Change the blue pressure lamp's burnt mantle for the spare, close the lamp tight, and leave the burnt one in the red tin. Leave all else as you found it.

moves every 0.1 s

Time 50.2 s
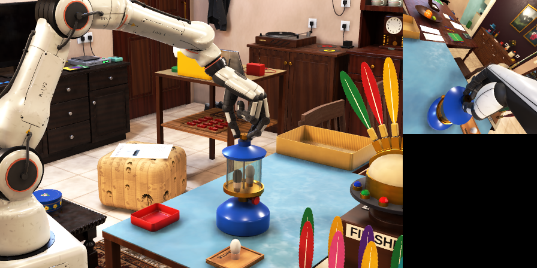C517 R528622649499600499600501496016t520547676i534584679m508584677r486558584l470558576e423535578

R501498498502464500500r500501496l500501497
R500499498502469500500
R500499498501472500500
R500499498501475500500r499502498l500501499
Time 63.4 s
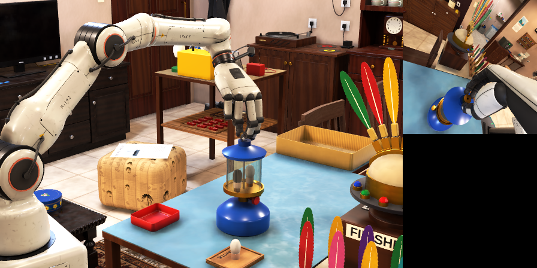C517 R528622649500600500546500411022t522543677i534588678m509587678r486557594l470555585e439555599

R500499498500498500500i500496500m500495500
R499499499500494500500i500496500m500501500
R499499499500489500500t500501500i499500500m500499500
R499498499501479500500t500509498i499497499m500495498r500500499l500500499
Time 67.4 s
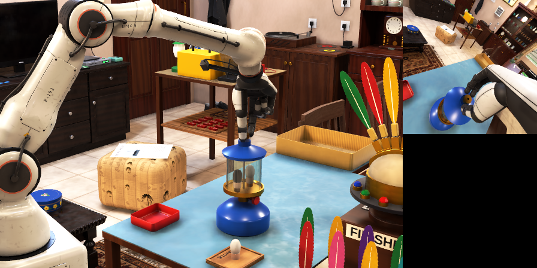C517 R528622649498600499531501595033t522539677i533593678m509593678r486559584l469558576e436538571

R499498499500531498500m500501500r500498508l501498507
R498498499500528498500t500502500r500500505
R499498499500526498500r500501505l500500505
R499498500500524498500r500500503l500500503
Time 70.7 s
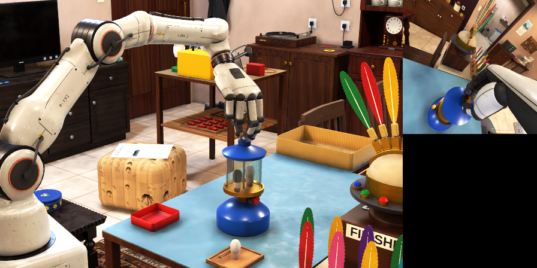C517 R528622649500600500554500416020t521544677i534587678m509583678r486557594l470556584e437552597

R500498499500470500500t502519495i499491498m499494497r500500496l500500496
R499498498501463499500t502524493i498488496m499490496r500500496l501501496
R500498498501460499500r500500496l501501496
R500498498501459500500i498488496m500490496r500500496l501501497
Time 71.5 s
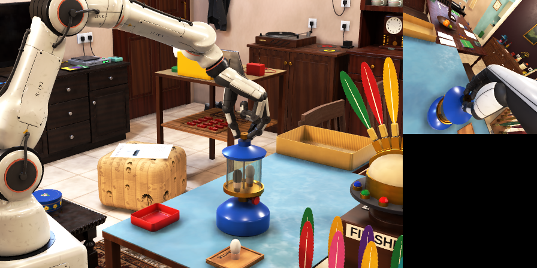C517 R528622649500600499599501515016t522547677i534585678m509583677r486558584l470558576e421532574

R500498499502473500500t501522493r499501497l500501497
R500498499502475500500
R500498499501477500500r499502498l500501498
R500498499501477500500
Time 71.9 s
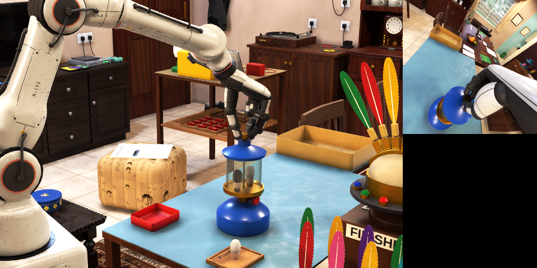C517 R528622649500600499585501552016t522547677i534585678m509583677r486559581l469559573e422532570

R500499499501478500500
R500499498501478500500r500502499
R499499498501478501500
R500498499502476501500
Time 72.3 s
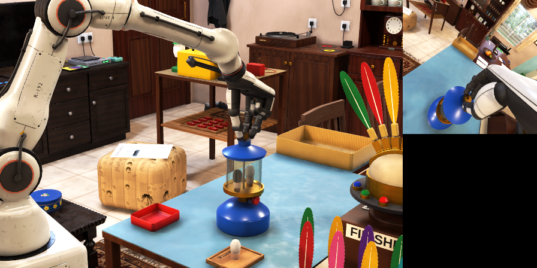C517 R528622649501600499562501578016t521547677i534585678m509583678r486561580l469559572e426533569

R500499500502473501500
R500499499501474501500
R499499499501479501500
R499499499501486501500
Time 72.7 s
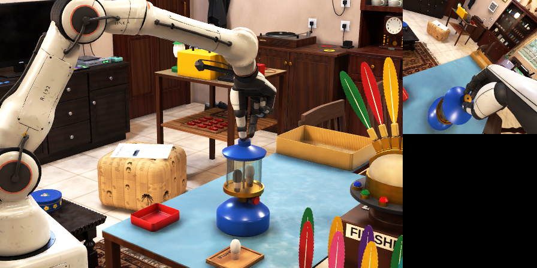C517 R528622649501600500530500596016t521547677i534585678m509583678r486561580l469559572e433536570

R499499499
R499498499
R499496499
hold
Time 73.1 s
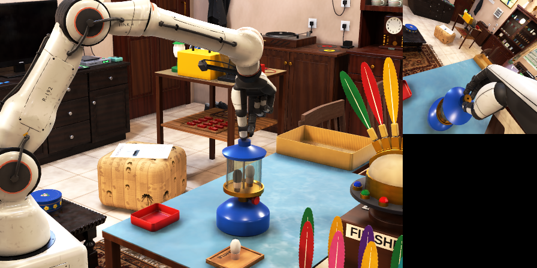C517 R528621649500600500524500597016t521547677i534585678m509583678r486561580l469559572e435537570

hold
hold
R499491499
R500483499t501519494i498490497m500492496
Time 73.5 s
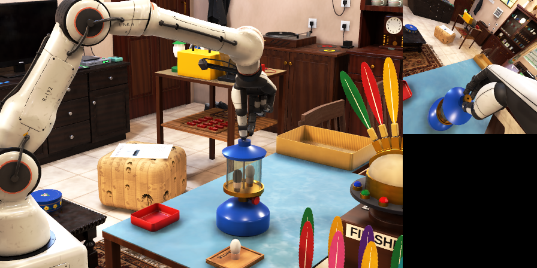C517 R528620649500600500525500597016t521547677i534585678m509583678r486561580l469559572e435537570

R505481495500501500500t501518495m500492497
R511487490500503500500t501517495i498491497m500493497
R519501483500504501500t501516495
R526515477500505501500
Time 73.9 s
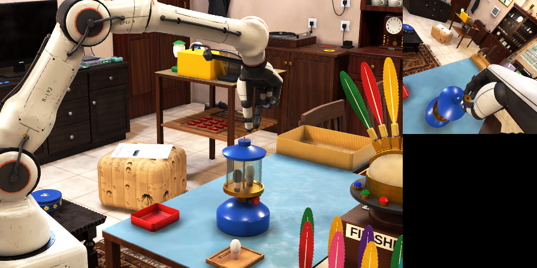C517 R532615646500600500527500596016t521547677i534585678m509583678r486561580l469559572e437538569

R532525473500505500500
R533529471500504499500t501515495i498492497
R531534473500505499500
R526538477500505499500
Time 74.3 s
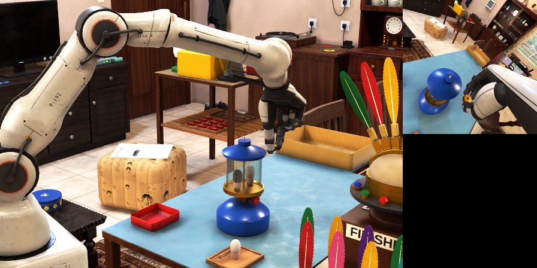C517 R548629633499600500535500594016t521546676i534585678m509583678r486561580l469559572e446544568

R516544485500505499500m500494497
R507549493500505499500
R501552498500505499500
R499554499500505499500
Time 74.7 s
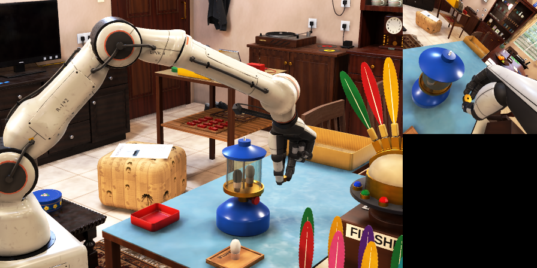C517 R553650629499600500542500591016t521547676i534585678m509583677r486561580l469559572e453549568

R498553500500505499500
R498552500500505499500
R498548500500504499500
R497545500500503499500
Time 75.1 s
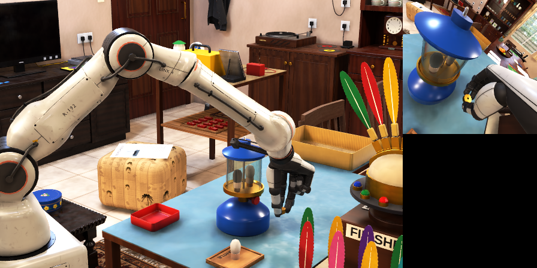C517 R553673629499600500548500588016t521547676i534585678m509583677r486561580l469559572e459556570

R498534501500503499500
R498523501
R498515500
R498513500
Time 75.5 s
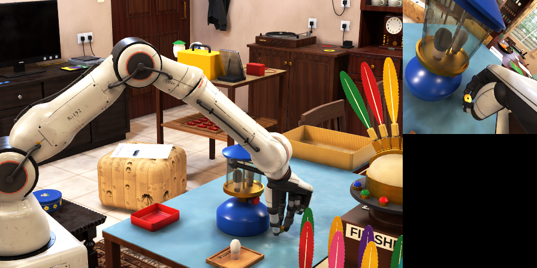C517 R553686629499600500551500586016t521547676i534585678m509583677r486561580l469559572e462560572

R499507500
hold
hold
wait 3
R499499501
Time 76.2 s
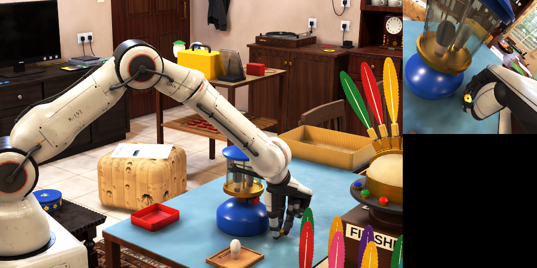C517 R553688629499600500551500586016t521547676i534585678m509583677r486561580l469559572e463561572

hold
hold
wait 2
R499501499
R499502499
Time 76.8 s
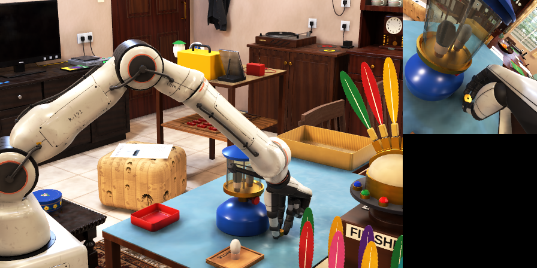C517 R553688630499600500551500586016t521547676i534585678m509583677r486561580l469559572e463562573

R499503500
R499502500
R499502500
R500502499
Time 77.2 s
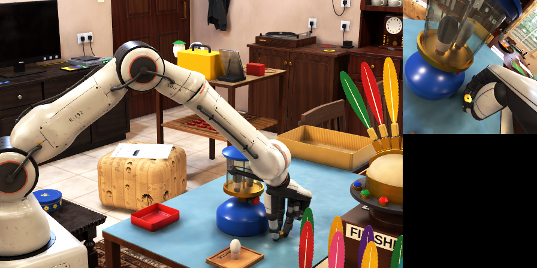C517 R553689630499600500551500586016t521546676i534585678m509583677r486561580l469559572e463562573

R499499499
hold
R499499500
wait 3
Rt500512497i498493498m500495498
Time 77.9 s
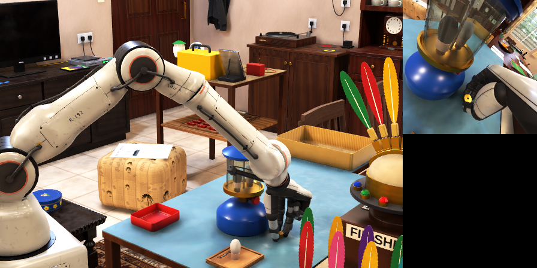C517 R553689630499600500551500586016t522546676i534585678m509583677r486561580l469559572e463562573

Rt500505499i499497499m500498499
R500499499500499500500t500499500i500501500m500501500
R500497499i500501500m500501500
R499489500t500499500i500502500m500502500
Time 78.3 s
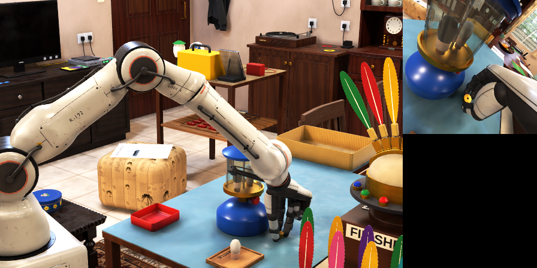C517 R553689630499600500550500587020t522544677i534587678m509584677r486561580l469559572e463562573

R499478500t500498500i500502500m500502500
R500465500t500496500i500504500m500505500r500500501l500500501
R500455499500499500500t500490500i500510500m500512500r500500504l500499502
R499449500500498500500t500488500i500512500m500515500r500499506l501497507
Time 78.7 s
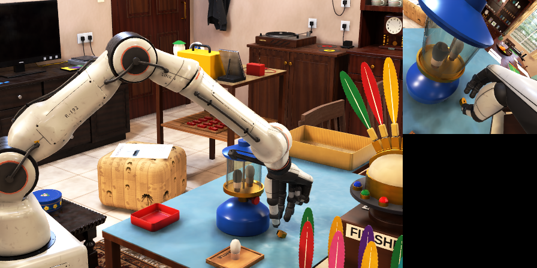C517 R553675630500600500549500587031t521539677i534593678m509591677r486561581l469559573e459556571

R499448500500497500500r500495507l501498504
R500447500499496500500t500496500r500496506l501498507
R500448499499496501500r500499507l501499506
R499448500500497501500l501499505
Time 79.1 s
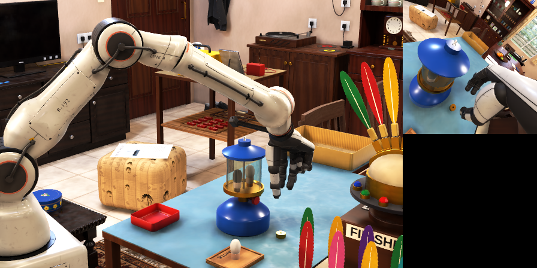C517 R553655630501600500545500589049t521531677i534601678m509602677r486556589l469556581e452548569

R498447501500497501500r500500503
R493449505500496501500r500500501l500500501
R487452510500496500500
R478458518500497500500
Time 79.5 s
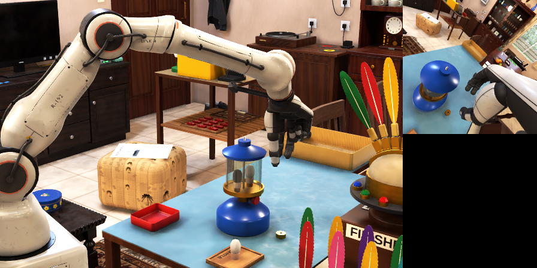C517 R550631632501600500540500592050t521530677i534601678m509602677r486557594l469555584e446543567

R471465523500497501500
R467468526500496501500
R467470526500496500500
R470477523500497500500
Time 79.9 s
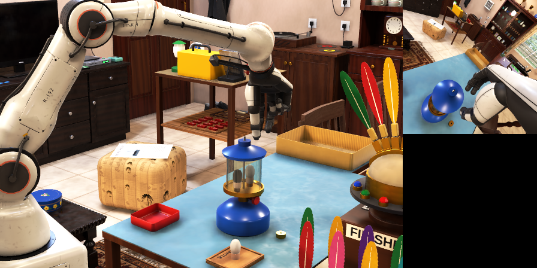C517 R537616643501600500535500594050t521530677i534601678m509602677r486557594l469556584e436537568

R475486520500497501500
R483498513500497501500
R491507507
R496507502
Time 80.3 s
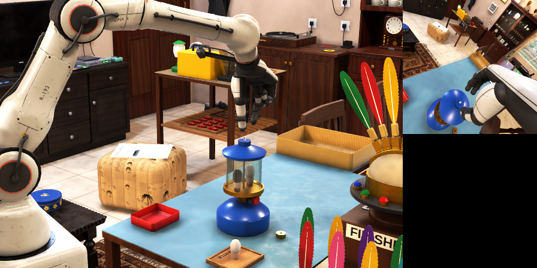C517 R529615649501600500532500595050t521530677i534601678m509602677r486557594l469556584e432536569

hold
R499499498500499500500
hold
hold
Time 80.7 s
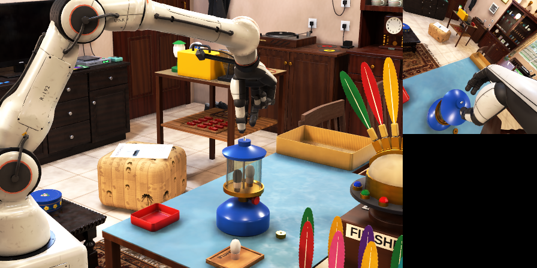C517 R528615649500600500531500595050t521530677i534601678m509602677r486557594l469556584e432536570

hold
hold
R500506499
R500513499
R499519499
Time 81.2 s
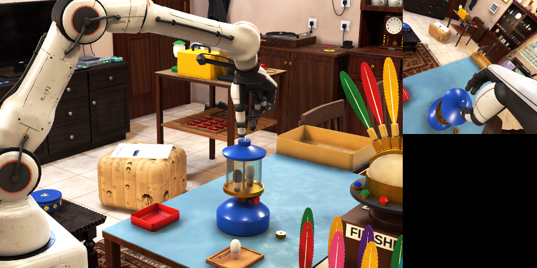C517 R529618649500600499531501595050t521530677i534601678m509602677r486557594l469556584e433536570

R499520499
R499517499
R499512499
R499506499
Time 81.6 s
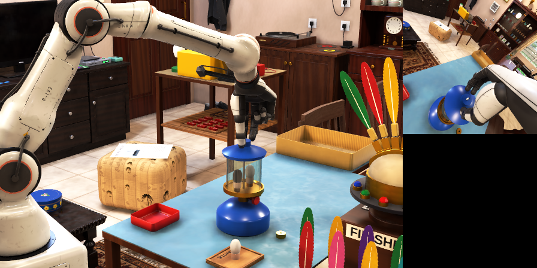C517 R529627649500600499531501595050t521530677i534601678m509602677r486557594l469556584e434537570

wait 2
Rt500503500i499497500m500498500
Rt500505500i499495500m500496500
Rt500505500i500495500
Rt500504500i500495500m500496500
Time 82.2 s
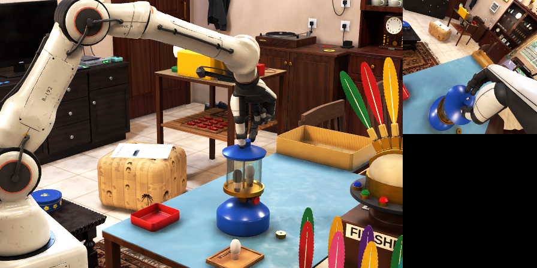C517 R529627649500600500531500595041t521535677i533597678m509598677r486557594l469556584e434537571

Rt500504500i500495500m500496500
Rt500504500i500495500m500496500
Rt500504500i500495500m500496501
Rt500504500i500495500m500496501
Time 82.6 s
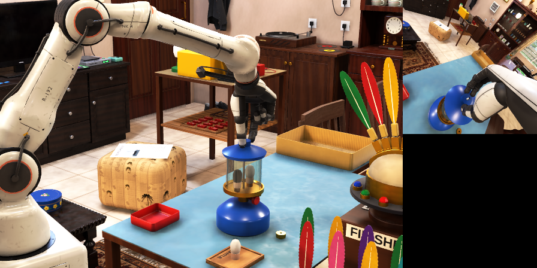C517 R529627649500600500531500595032t522539677i534591678m509593678r486557594l469556584e434537570

Rt500499500i500499500m500495500
Rt500499500m500494500
Rm500494500
Rt500505499i500497499m500499499
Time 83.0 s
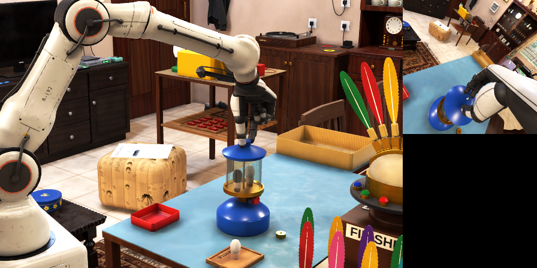C517 R529627649500600500531500595030t521538677i534590678m509588679r486557594l469556584e434537570

Rt501512498i499494499m500498498r500500497l501500498
Rt501518496i499492498m500495497r500500496l501501496
R499497499t501514496i499493498r500500496
R499488499t501513497r500500496l501501496
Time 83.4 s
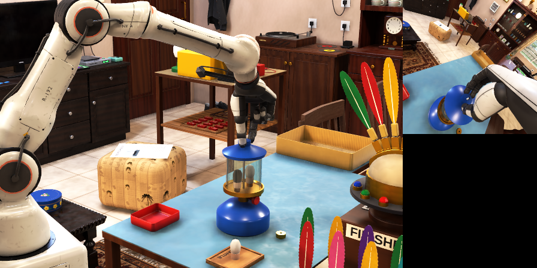C517 R528626649500600500531500595026t521541676i534589678m509588678r486557589l470556580e434537570

R500477499t501512497r500500496l501501497
R500467499t501514496i498492497m500493497r500501496l501501497
R498462499t501513497i498492498r500501496l500501497
R495461496500499500500t502515496r500501496l500501497
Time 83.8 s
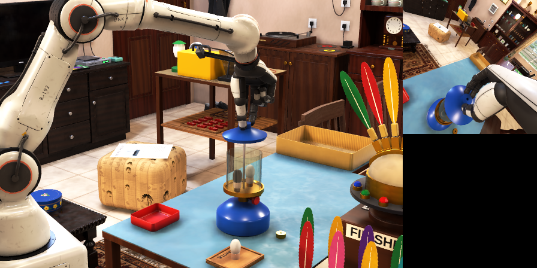C517 R528614649500600500531500595026t521541676i534589678m509588678r486558585l470558577e432536569

R489465492500498500500t502517495i499491497m499492497r499501496l500501497
R479477484500497500500t502518495i498490497r499501497l500501497
R469492477500496500500i498490497r499502498
R462505473500496501500r500502498
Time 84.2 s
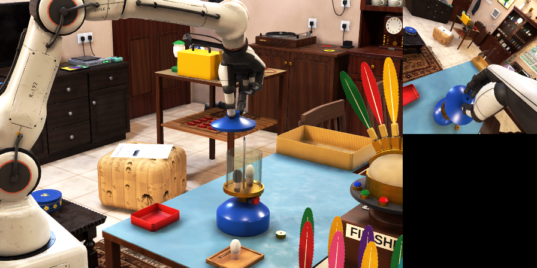C517 R518605641501600500526499596025t521542676i534589678m508588677r486559580l469559573e423531564

R460515472500497501500
R459522474500497501500
R460526478499497501500
R463531485499497501500
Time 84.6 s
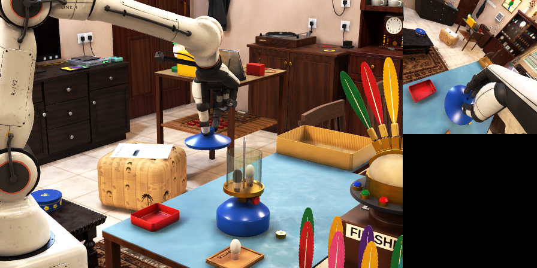C517 R500615631502600501522499597025t521542676i534589678m508588677r486560580l469559572e408526556

R468535493499497501500
R476543497499497502500
R485548499500497501500
R492551499500496501500
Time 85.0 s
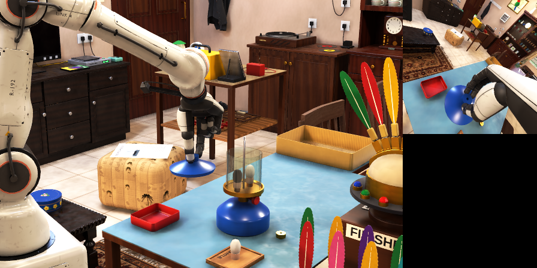C517 R491635630500600500518500598025t521542676i534589678m508588677r486560580l469559572e406526556

R494552499500497500500
R497552499500497500500
R498552499500497500500
R500551499501498500500
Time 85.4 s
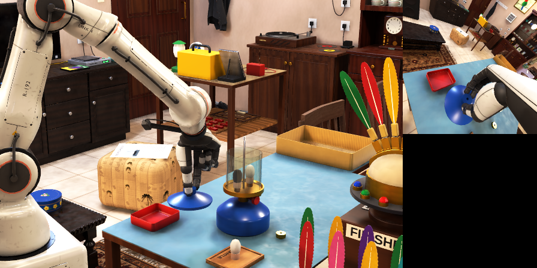C517 R490655630500600499513501599025t521542676i534589678m508588677r486560580l469559572e418529561

R500549499501498499500
R499543498501498499500
R499534499501498499500
R500524499
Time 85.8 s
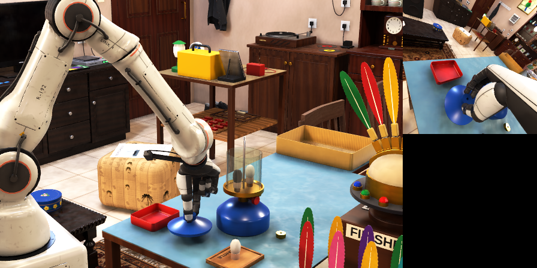C517 R490676630500600500510500600025t521542676i534589678m508588677r486560580l469559572e430534567

R500516499
R500512499
R500511499500500500500
R499506499
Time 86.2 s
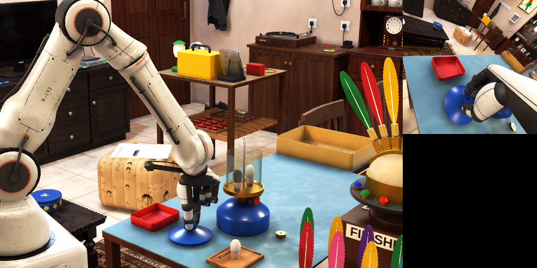C517 R491682630500600500510500600025t521542676i534589678m508588677r486560580l469559572e435537569

hold
hold
R500499500t501509498i499494499m500496499
R500499500500499500500t499500500i500499500m500499500
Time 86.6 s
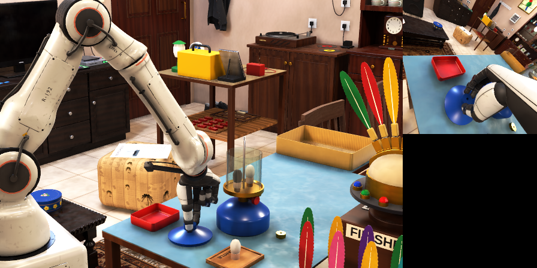C517 R491682630500600500510500600026t521541676i534590678m508588678r486560580l469559572e435537569

Rt500499500i500501500m500501500
R499497499t500499500i500502500m500502500
R499488499t500499500i500502500m500502500
R500477499t500498500i500502500m500503500
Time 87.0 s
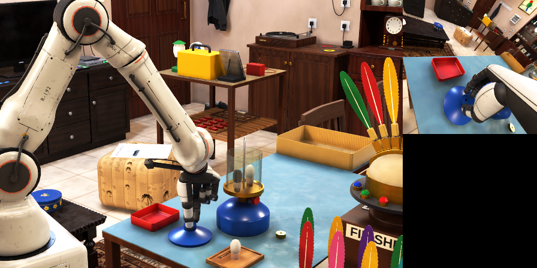C517 R490679630500600500509500600031t521539677i534592679m508590678r486560580l469559572e434536569

R500463499500502500500t500492500i500509500m500510500r500500504l500498504
R499454500500503500500t500487500i500514500m500515500r500498505
R499448500500503500500t500484500i500516500m501517500r500496506l501496505
R500446500500503500500t500483500i500516500m501517500r500498508l501498506
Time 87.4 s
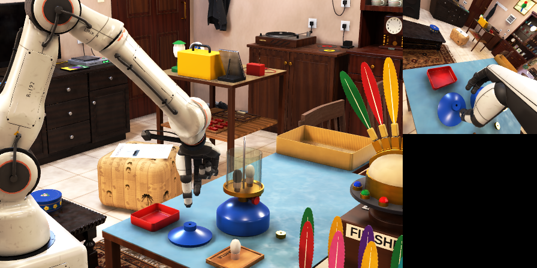C517 R490659630501600501513499599064t521523677i534609679m509609678r486557586l469555578e421530563

R500445499499503500500t500483500i500516499m500517500l501499505
R500445499499504501500t500483500i500517500m500517500r500501505l500501504
R501445500500504501500t501483500i500517500m500517500r500500503l501500503
R504446502500503501500t501487500i500513500m500513500
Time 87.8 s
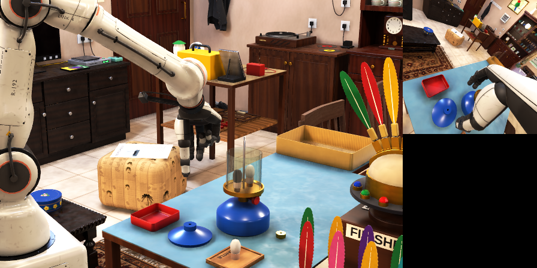C517 R491638630501600501518499598104t521504677i534629679m509629678r486557592l470555583e407526556

R514454507499503501500t500493500
R527463512499504501500l500500501
R538474518500504501500r500500501
R544483522500503500500
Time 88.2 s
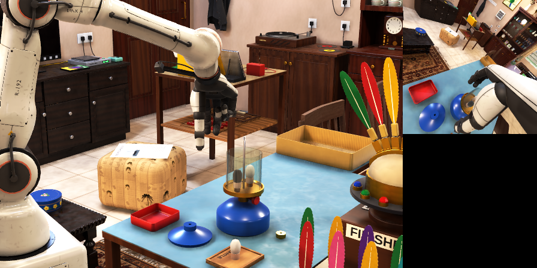C517 R504620637500600500524500597118t521496677i534636678m509636678r486557594l470555585e411527558

R546488523500503499500
R546489522501504499500
R543493521501504499500
R538499519501503499500
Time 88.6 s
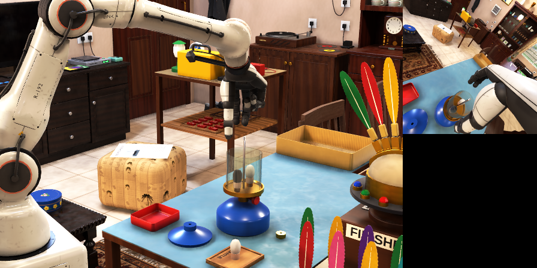C517 R523616647499600499529501596118t521496677i534636678m509636678r486557594l470555585e427533567

R525507513501502499500
R512512506501502498500
R503508501
hold
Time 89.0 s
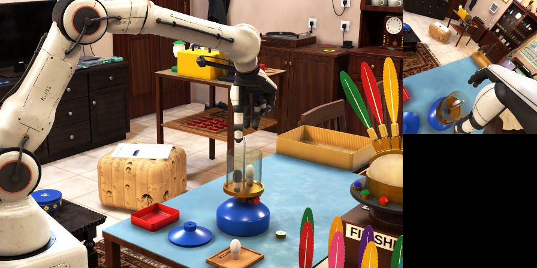C517 R528620649500600500531500595118t521496677i534636678m509636678r486557594l470555585e433536570

hold
R499508499
R499517499
R499525500
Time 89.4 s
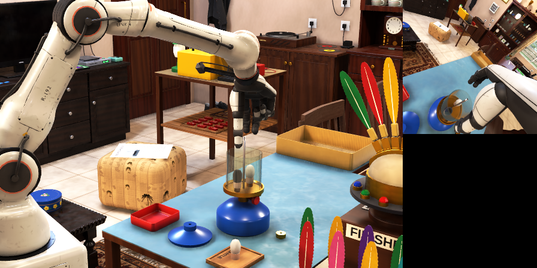C517 R528625649500600500531500595118t521496677i534636678m509636678r486557594l470555585e434537570

R499529499
R499529499
R499526499
R499519499
